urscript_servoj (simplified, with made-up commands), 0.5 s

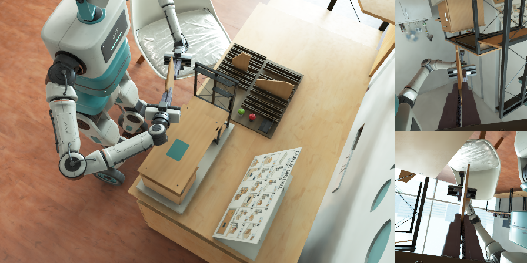R joints 60 59 -74 109 144 -53 -83, 366 -43 287, -20 93 -30, -98 -21 -1, 4. L joints 21 59 -71 100 12 59 28, 339 84 217, 20 -93 31, 98 21 1, 4. Torso joints 382. Base. Camera 693 -792 1457, -12 46 -88, 95 31 3
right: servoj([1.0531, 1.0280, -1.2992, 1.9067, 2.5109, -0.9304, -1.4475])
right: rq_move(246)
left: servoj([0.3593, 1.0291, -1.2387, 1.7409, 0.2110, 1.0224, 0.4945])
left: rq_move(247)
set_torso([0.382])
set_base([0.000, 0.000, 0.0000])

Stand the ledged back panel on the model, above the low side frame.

right: servoj([1.0542, 1.0285, -1.2996, 1.9084, 2.5094, -0.9290, -1.4457])
right: rq_move(254)
left: servoj([0.3521, 1.0402, -1.2380, 1.7312, 0.2108, 1.0456, 0.4936])
left: rq_move(211)
